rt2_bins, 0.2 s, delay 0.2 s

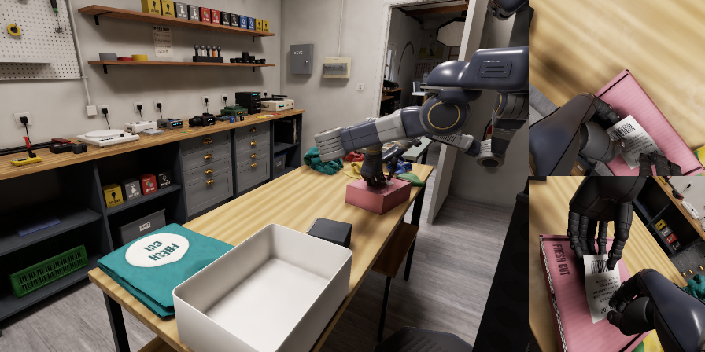R 439 -105 898, -6 -5 -100, 66 75 -7, 5, tips 15 37 124, 21 57 126, 4 56 125, -13 57 121, -28 58 109. L 433 -19 915, 10 -72 -68, 10 -68 73, 16, tips 15 -32 124, 21 -61 126, 4 -65 125, -13 -62 121, -28 -63 109. Base. Camera -311 983 1336, 80 -50 -33, -53 -85 -1

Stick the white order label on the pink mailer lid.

0 128 128 128 128 128 128 242 128 128 128 128 128 128 129 129 129 128 128 128 128 128 128 125 143 130 128 128 128 216 128 128 128 128 128 128 128 128 128 128 128 128 128 128 128 128 128 128
